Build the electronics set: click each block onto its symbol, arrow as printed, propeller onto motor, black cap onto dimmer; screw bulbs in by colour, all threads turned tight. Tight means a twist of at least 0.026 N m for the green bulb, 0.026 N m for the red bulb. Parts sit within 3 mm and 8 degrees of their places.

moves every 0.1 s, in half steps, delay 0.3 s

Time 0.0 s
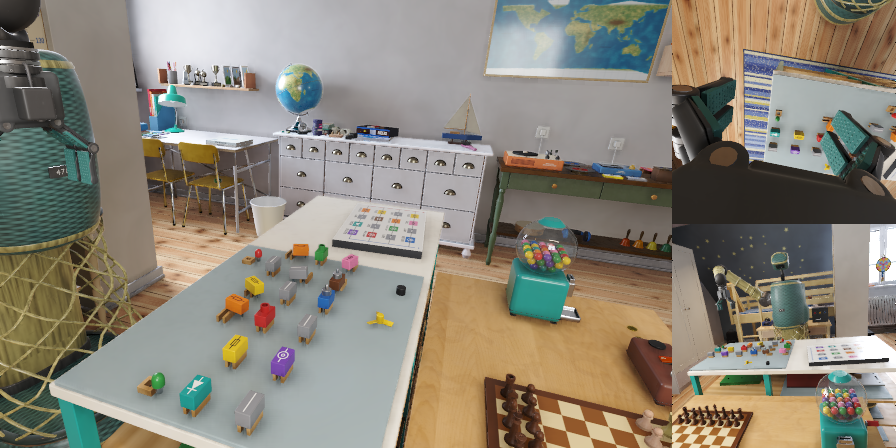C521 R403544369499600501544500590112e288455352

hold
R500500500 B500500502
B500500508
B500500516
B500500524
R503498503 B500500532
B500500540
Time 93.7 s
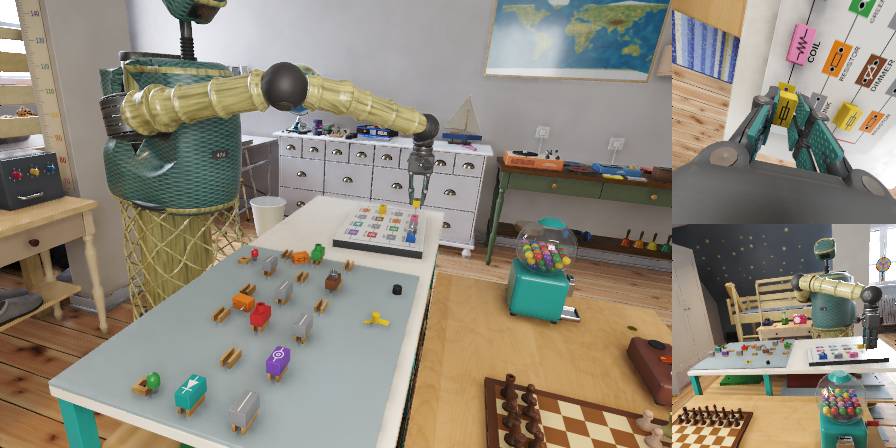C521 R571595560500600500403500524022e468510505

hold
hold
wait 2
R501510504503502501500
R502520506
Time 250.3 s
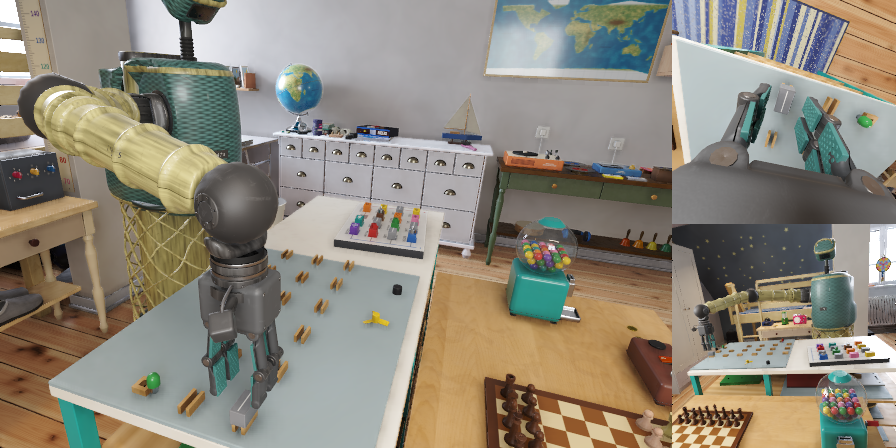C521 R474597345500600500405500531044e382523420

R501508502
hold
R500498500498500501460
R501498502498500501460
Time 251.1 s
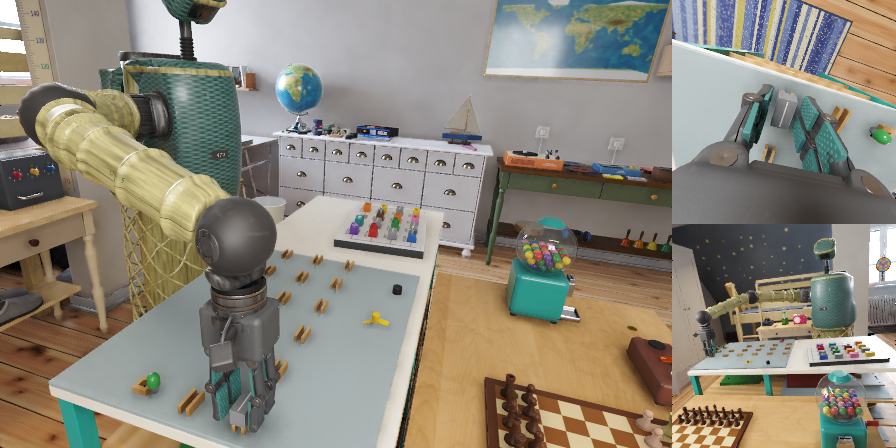C521 R474605345500600500405500531028e382526420

hold
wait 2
R500482500
R501460504
R503432516e485474499
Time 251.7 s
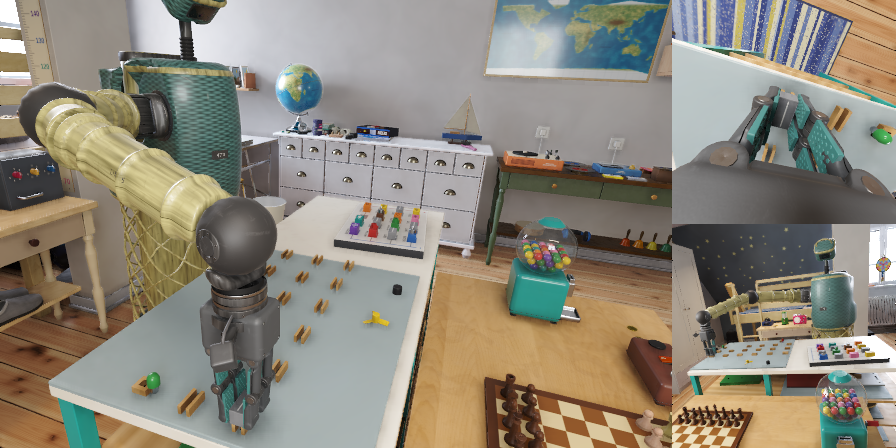C521 R474605345500600500405500531022e382526420

R506418534e477460499
R515428560e470454499
R521452588
R526478603
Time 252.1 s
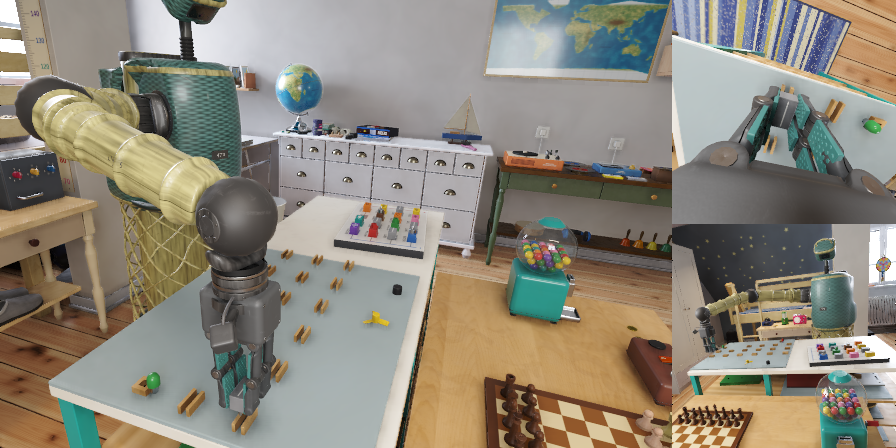C521 R475598346500600499405500531022e380522420

R527492607
R528498609e484484501
R528500609503498501500e490490501
R526500609e494490502
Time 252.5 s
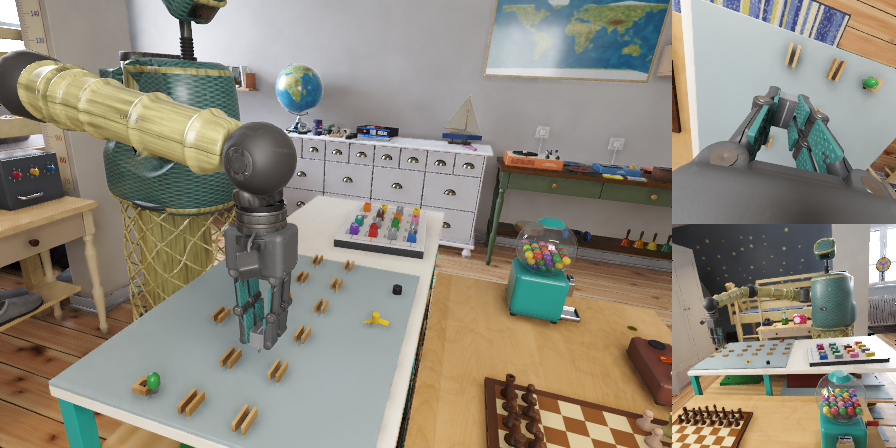C521 R479586363500600499405501531022e373512420

R528500609
R528500609502498499500
R528500609
R528500609e517488507
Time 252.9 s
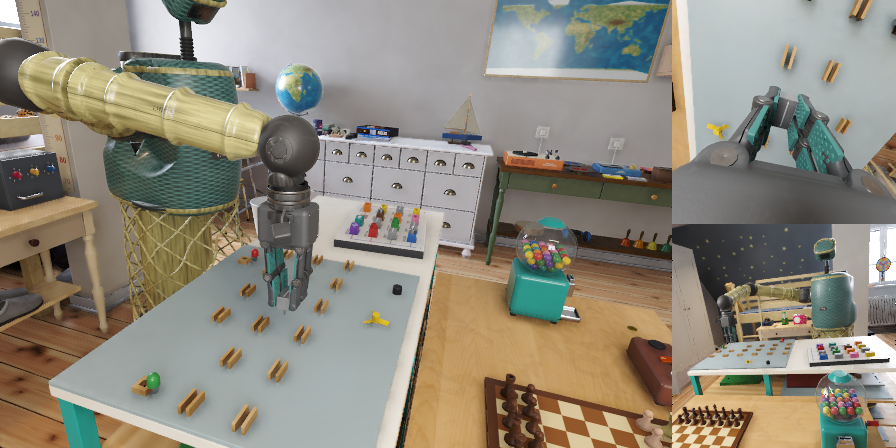C521 R485586386500600499405500530022e371509420

R530500608e523492507
R528500609e526490509
R528500609502498499500e531486511
R526500607e533486513
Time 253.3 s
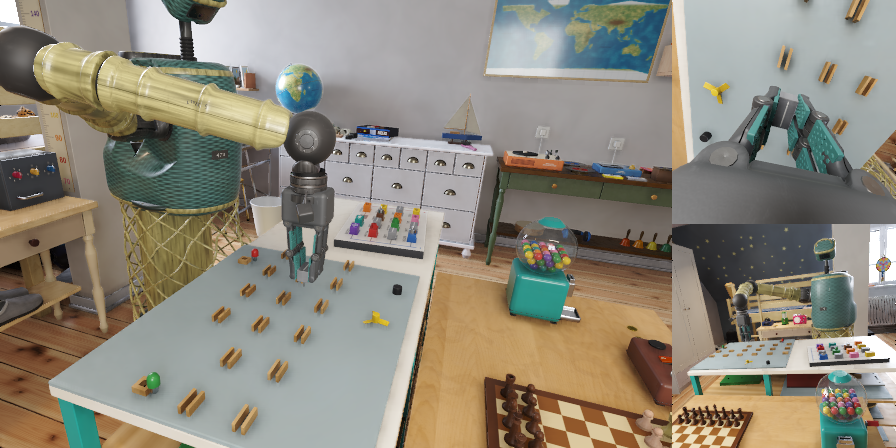C521 R491586412500600499404500530022e374504422

R527500607e538486515
R527500607503498501500e543486518
R527500607e546488519
R526500607e548488520
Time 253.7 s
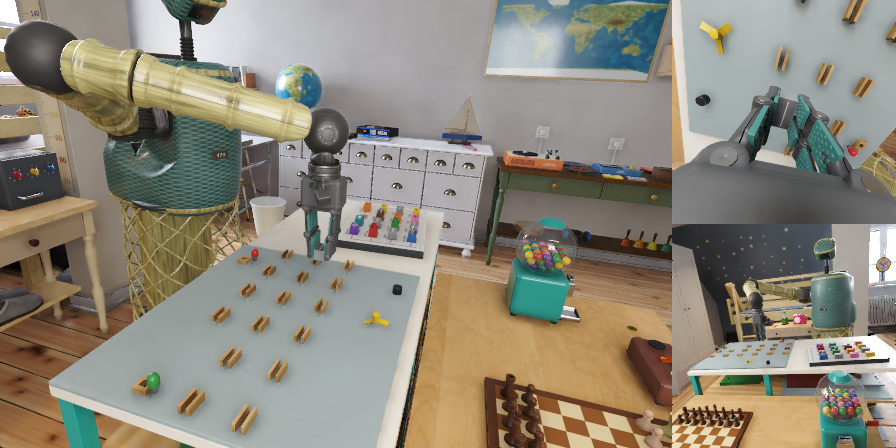C521 R497586436500600499404500529022e382501425

R526500607e549486522
R527498605500498500500e552486525
R527500607e555488529
R528500609e558488532
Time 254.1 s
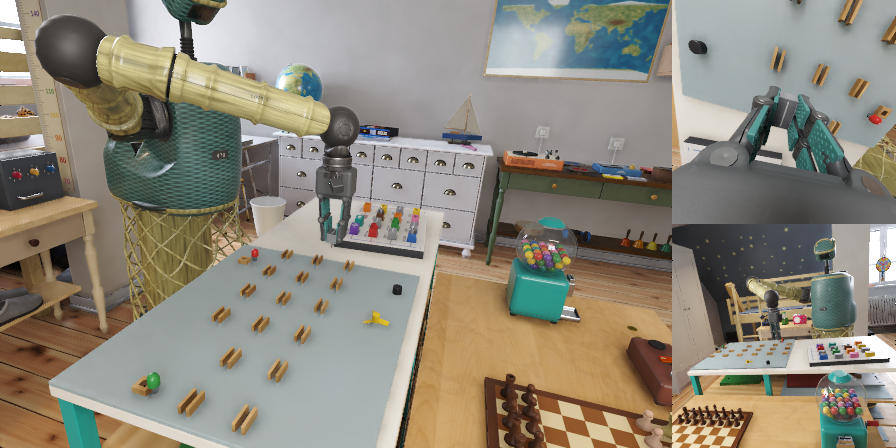C521 R502586456499600500404499528022e390498428

R526500607e559490534
R525498605e560492536
R525500605502498499500e561490539
R528500609e564492545
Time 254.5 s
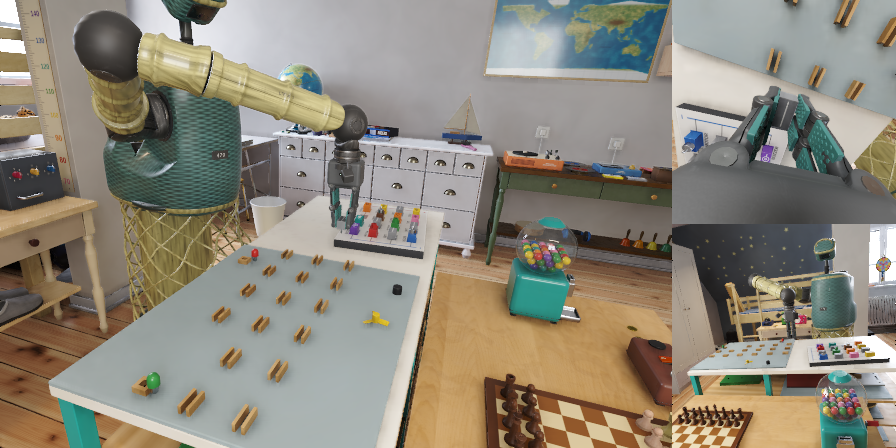C521 R509586482499600500404499527022e405495437

R528500609500498500500e566494548
R527500607e565494553
R525500605e561494552
R525500605e561498554
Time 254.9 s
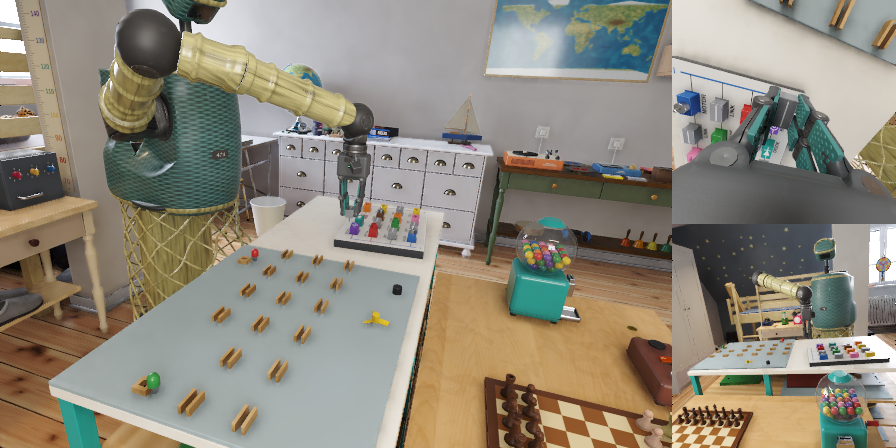C521 R515586505499600500404499526022e420493446

R527500607502498499500e560496558
R527504607e562500564
R524510603e560504565
R521522588e554512556
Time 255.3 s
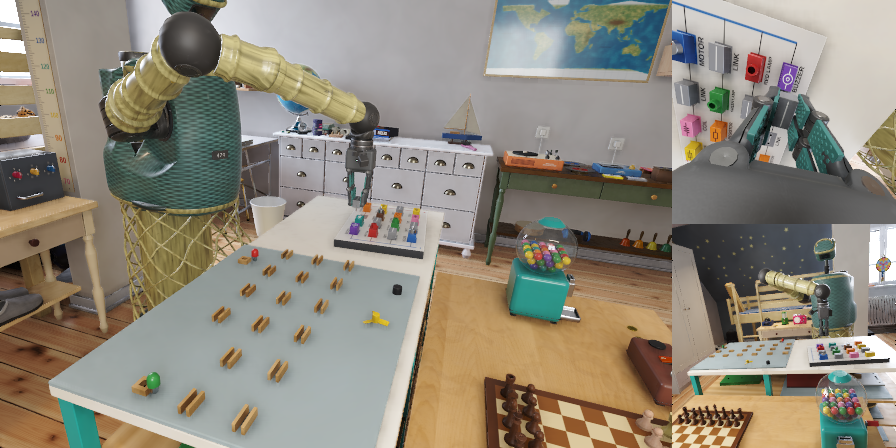C521 R520586526499600499403499526022e430492455

R517532566e543518543
R510534539e527520525
R503526516e514514510
R499512504
